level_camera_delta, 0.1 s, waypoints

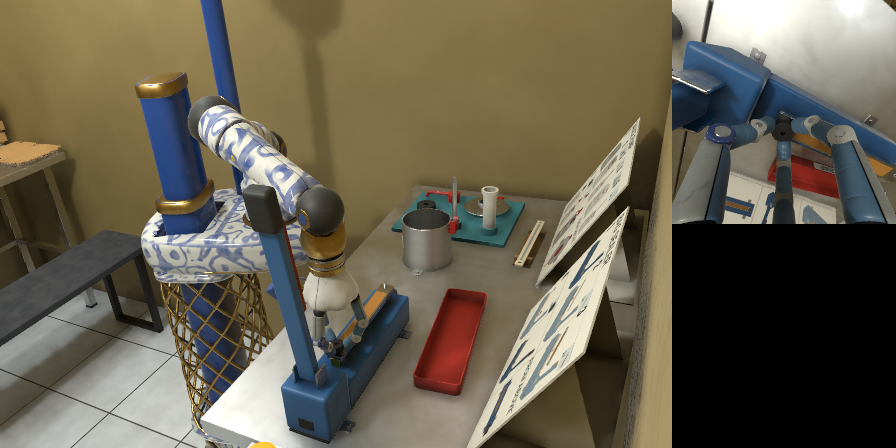R -60 627 795, 0 100 0, 49 0 87, 21, tips 0 -20 146, 15 9 146, -16 9 146. Base. Camera 1533, -4 45 89, 100 10 0

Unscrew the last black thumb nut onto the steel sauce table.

R500499499500445500487t500499500i501500500m499500500 B501500500
